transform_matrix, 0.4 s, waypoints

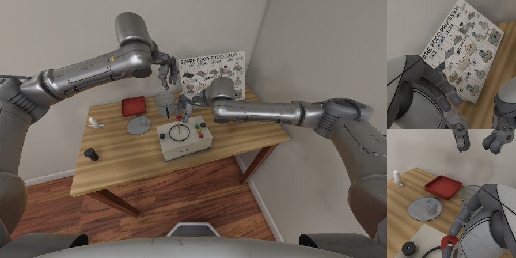R 569 62 211, -24 43 -87, 86 50 2, 10, tips 17 33 122, 18 68 124, 7 49 68, -11 47 61. L 642 97 332, 0 0 -100, -92 39 0, 26, tips 15 -29 134, 26 -72 136, 7 -72 135, -10 -44 71. Base. Head 0 52. Camera 132 1 686, 62 0 -79, 0 -100 0
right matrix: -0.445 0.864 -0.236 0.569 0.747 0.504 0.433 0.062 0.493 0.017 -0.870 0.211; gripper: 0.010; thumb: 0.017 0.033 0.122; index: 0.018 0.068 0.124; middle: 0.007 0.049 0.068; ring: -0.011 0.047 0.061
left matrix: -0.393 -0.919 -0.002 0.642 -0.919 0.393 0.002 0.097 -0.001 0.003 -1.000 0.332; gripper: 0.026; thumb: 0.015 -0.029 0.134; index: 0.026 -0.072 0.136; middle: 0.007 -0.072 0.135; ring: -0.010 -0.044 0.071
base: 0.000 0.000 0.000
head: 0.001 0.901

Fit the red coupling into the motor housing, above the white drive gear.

right matrix: -0.445 0.864 -0.235 0.565 0.746 0.503 0.436 0.071 0.495 0.018 -0.869 0.190; gripper: 0.000; thumb: 0.016 0.036 0.121; index: 0.019 0.065 0.123; middle: 0.007 0.048 0.070; ring: -0.011 0.046 0.062
left matrix: -0.395 -0.919 0.001 0.642 -0.919 0.395 0.005 0.096 -0.005 0.001 -1.000 0.332; thumb: 0.015 -0.028 0.134; index: 0.026 -0.072 0.135
